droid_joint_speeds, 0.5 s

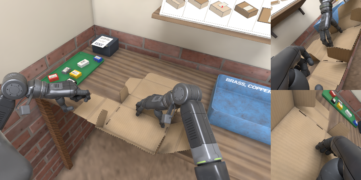R joints 71 20 -44 72 76 -81 -45, 605 -69 15, 7 1 -100, 17 98 2, 96, tips 14 -10 124, 21 102 125, 4 101 124, -13 102 121, -28 101 104. L joints 34 33 -3 117 69 -76 -19, 509 182 77, 28 -32 -91, -59 68 -42, 29, tips 16 -17 107, 16 -77 107, 6 -44 74, -10 -40 66, -22 -39 60. Torso joints 179. Base. Camera 124 -168 614, 69 24 -68, 37 -93 4

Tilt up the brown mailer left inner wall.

[0.00, 0.00, 0.00, 0.00, 0.00, 0.00, 0.00, 0.03, 0.000, 0.000, 0.000, 0.000, 0.000, 0.000, 0.000, 0.000, 0.000, 0.000, 0.000, 0.000, 0.000, 0.000, 0.000, -0.52, -0.09, 0.12, 0.00, -0.21, 0.43, -0.19, 0.70, 0.000, 0.000, 0.000, 0.000, 0.000, 0.000, 0.000, 0.000, 0.000, 0.000, 0.000, 0.000, 0.000, 0.000, 0.000, 0.000, 0.000, 0.000, 0.000]
